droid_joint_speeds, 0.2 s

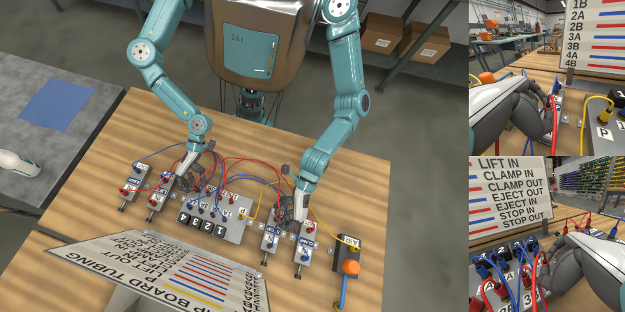R joints 74 14 -98 77 15 -62 151, 629 -18 62, 47 53 -70, 72 -70 -5, 2, tips 18 34 107, 20 58 109, 6 45 62. L joints 36 34 -30 85 25 -51 77, 633 268 66, 37 -51 -78, -80 -60 1, 2, tips 18 -34 106, 20 -57 109, 7 -45 62. Torso joints 371. Base. Camera 788 177 806, -39 -14 -91, -33 94 0

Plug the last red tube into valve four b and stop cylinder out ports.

[-0.05, 0.00, 0.00, -0.03, -0.05, 0.03, 0.02, 1.00, 0.003, 0.024, -0.015, 0.004, -0.019, -0.016, 0.000, 0.000, 0.000, 0.01, -0.02, -0.02, -0.08, 0.04, 0.01, -0.03, 1.00, 0.001, -0.025, -0.016, 0.005, 0.019, -0.020, 0.000, 0.000, 0.000, -0.001, 0.000, 0.000, 0.00]
